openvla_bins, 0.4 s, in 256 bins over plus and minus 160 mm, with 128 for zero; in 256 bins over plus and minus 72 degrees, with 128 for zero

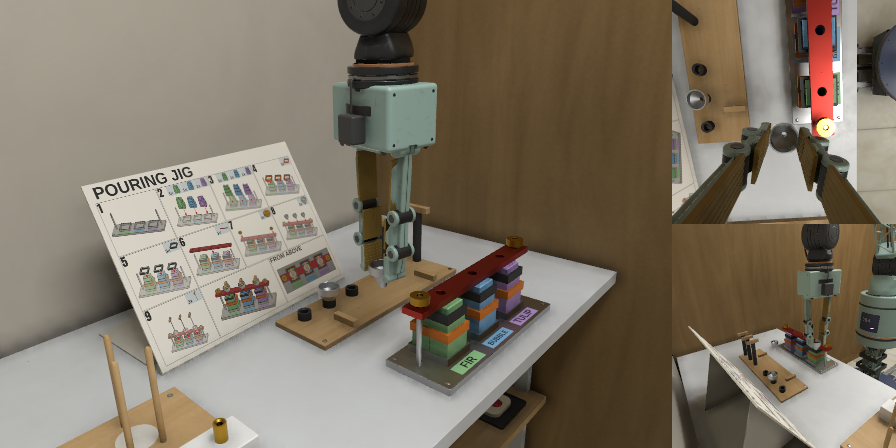R 66 48 755, 3 94 33, 56 26 -78, 38. Camera 456, -3 -95 -32

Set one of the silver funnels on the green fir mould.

183 129 127 128 131 129 48
